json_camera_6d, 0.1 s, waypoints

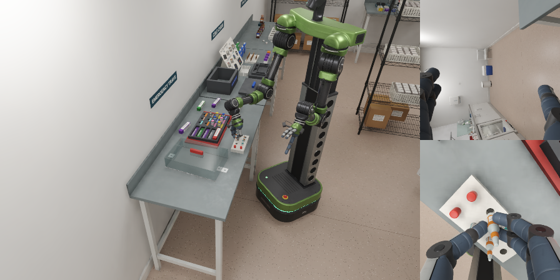R 186 -23 2121, 2 79 61, -56 -50 66, 4, tips 0 -10 145, 12 12 146, -12 11 147. L 418 23 1675, -58 72 -38, 24 60 76, 126, tips 0 75 145, 12 -74 147, -12 -74 147. Base. Camera 1364, -2 -79 -61
{"right": {"position": [0.186, -0.023, 2.121], "rotation": [-0.828, 0.351, -0.437, -0.561, -0.498, 0.662], "gripper": 0.004, "thumb": [0.000, -0.010, 0.145], "index": [0.012, 0.012, 0.146], "middle": [-0.012, 0.011, 0.147]}, "left": {"position": [0.418, 0.023, 1.675], "rotation": [-0.780, -0.348, 0.520, 0.241, 0.600, 0.763], "gripper": 0.126, "thumb": [0.000, 0.075, 0.145], "index": [0.012, -0.074, 0.147], "middle": [-0.012, -0.074, 0.147]}, "base": [0.000, 0.000, 0.000]}

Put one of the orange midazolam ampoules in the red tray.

{"right": {"position": [0.154, -0.070, 2.129], "rotation": [-0.828, 0.353, -0.436, -0.561, -0.498, 0.661], "gripper": 0.000, "thumb": [0.000, -0.004, 0.143], "index": [0.012, 0.008, 0.145], "middle": [-0.012, 0.005, 0.144]}, "left": {"position": [0.417, 0.022, 1.675], "rotation": [-0.780, -0.348, 0.520, 0.242, 0.600, 0.763], "gripper": 0.126, "thumb": [0.000, 0.075, 0.145], "index": [0.012, -0.074, 0.147], "middle": [-0.012, -0.074, 0.147]}, "base": [0.000, 0.000, 0.000]}
